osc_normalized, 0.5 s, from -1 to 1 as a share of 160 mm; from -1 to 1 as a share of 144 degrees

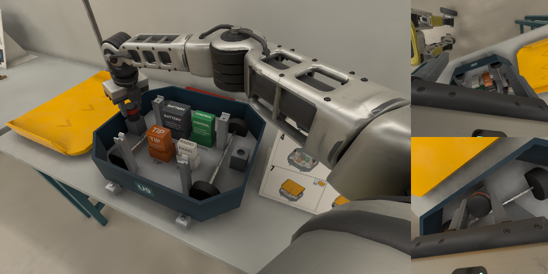R 653 -101 122, 28 7 -96, 24 -97 0, 39. L 378 150 406, 1 0 -100, 100 0 1, 110. Base. Head -32 45. Camera 107 -43 486, 60 -37 -70, -53 -85 0

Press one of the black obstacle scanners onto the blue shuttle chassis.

[-0.002, 0.001, 0.056, 0.000, 0.000, 0.000, 0.56, 0.000, 0.000, 0.000, 0.000, 0.000, 0.000, -1.00, 0.000, 0.000, 0.000, 0.000, 0.000]
